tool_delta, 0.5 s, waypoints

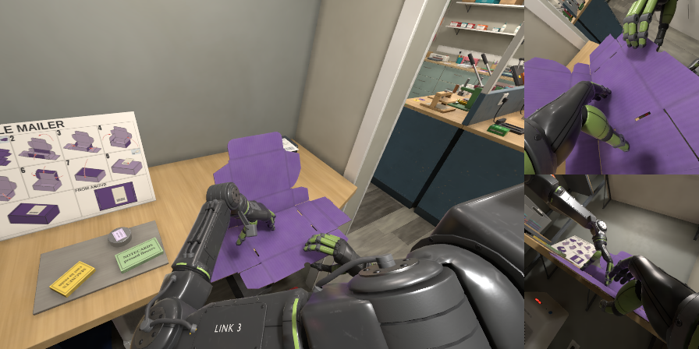R 199 581 435, -79 48 38, -43 -88 21, 50, tips 15 15 125, 21 79 125, 4 79 125, -13 80 122, -28 82 109. L 38 579 504, -1 100 8, -83 3 -56, 96, tips 15 13 123, 21 -106 124, 4 -106 125, -13 -107 121, -28 -104 102. Base. Camera 1454, 6 58 82, 100 -10 0

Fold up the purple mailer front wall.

R489547503526478516491t500500500i500500500m500500500r500500500l500500500 L502501511497502500500t502497501i500500500m498496500r500499500l500500500 B500500500
